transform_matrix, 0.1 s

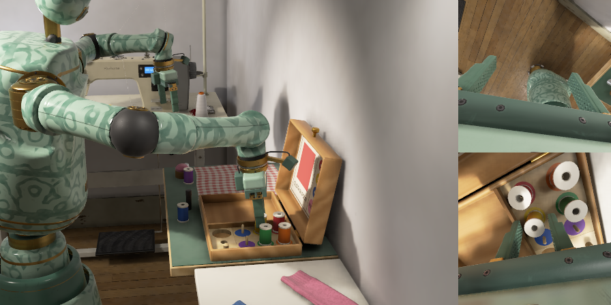R 575 -326 52, 13 -3 -99, -21 -98 0, 40. L 407 391 145, 9 3 -99, 29 -96 -1, 110. Base. Camera 327 -1482 619, 14 93 -33, 99 -15 0
right matrix: 0.968 -0.213 0.134 0.575 -0.211 -0.977 -0.029 -0.326 0.137 0.000 -0.991 0.052; gripper: 0.040
left matrix: 0.952 0.291 0.094 0.407 0.289 -0.957 0.034 0.391 0.100 -0.005 -0.995 0.145; gripper: 0.110
base: 0.000 0.000 0.000

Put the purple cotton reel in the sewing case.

right matrix: 0.968 -0.213 0.135 0.574 -0.211 -0.977 -0.029 -0.326 0.138 -0.001 -0.990 0.054
left matrix: 0.952 0.291 0.094 0.406 0.289 -0.957 0.034 0.391 0.100 -0.005 -0.995 0.145
